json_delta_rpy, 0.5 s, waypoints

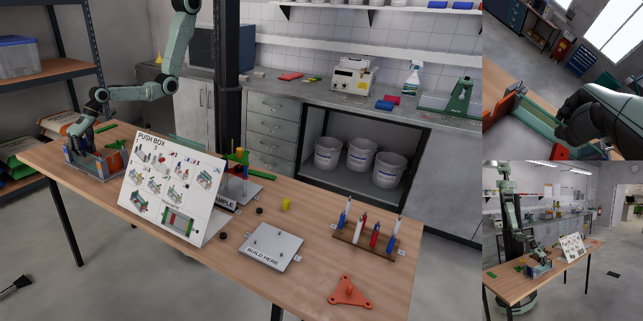R 604 355 94, 5 4 -100, 75 66 6, 2, tips 19 46 149, 31 67 150, 8 67 150, -13 52 67. Base. Camera 260 1666 734, -24 -84 -49, -96 26 2

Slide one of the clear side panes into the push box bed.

{"arm": {"position": {"x": 0.0, "y": 0.1, "z": 1.9}, "grip": 0.09, "thumb": {"thumb_x": -0.1, "thumb_y": -4.2, "thumb_z": 0.0}, "index": {"index_x": 0.1, "index_y": 3.6, "index_z": 0.1}, "middle": {"middle_x": 0.0, "middle_y": 3.6, "middle_z": 0.0}, "ring": {"ring_x": 0.0, "ring_y": 0.1, "ring_z": 0.0}}}
